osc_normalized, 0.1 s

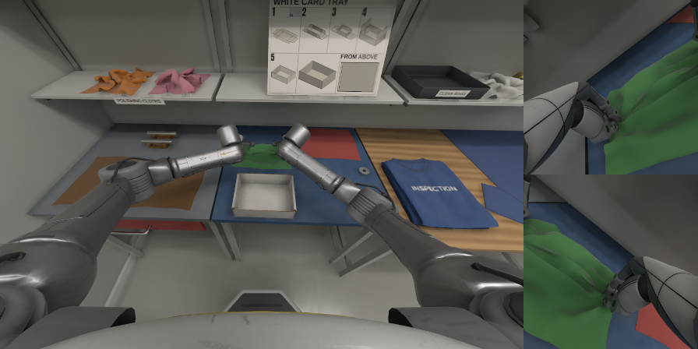R 777 -117 17, 3 0 -100, 100 1 3, 0, tips 18 46 132, 23 59 136, 5 55 135, -11 51 132. L 777 107 16, 3 0 -100, -100 0 -3, 0, tips 18 -45 133, 29 -55 136, 6 -55 135, -11 -51 132. Base. Head 0 50. Camera 133 0 630, 64 0 -77, 0 -100 0

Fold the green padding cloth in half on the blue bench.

[0.001, -0.001, 0.014, 0.000, 0.000, 0.000, 1.00, 0.000, 0.000, 0.000, 0.000, 0.000, 0.000, 0.000, 0.000, 0.000, 0.000, 0.000, 0.000, 0.001, -0.001, 0.011, 0.000, 0.000, 0.000, 1.00, 0.000, 0.000, 0.000, 0.000, 0.000, 0.000, 0.000, 0.000, 0.000, 0.000, 0.000, 0.000, 0.000, 0.000, 0.000, 0.000, 0.000]
